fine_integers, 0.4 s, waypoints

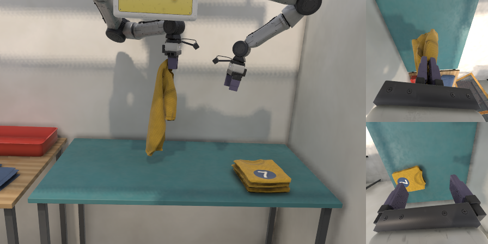R 181 -348 395, -1 20 -98, 100 5 0, 94. L 165 -74 477, 0 -1 -100, -96 27 0, 5. Base. Camera -1334 -50 668, 96 -5 -29, -4 -100 5
18146,-34845,39537,-20580,-21704,-2105,9400,16491,-7395,47655,18973,-24995,97,547,0,0,0

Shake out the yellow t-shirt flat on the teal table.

17260,-36493,38973,-20230,-22291,-1754,9400,12056,-10626,45974,15956,-27030,101,697,-3,-3,0
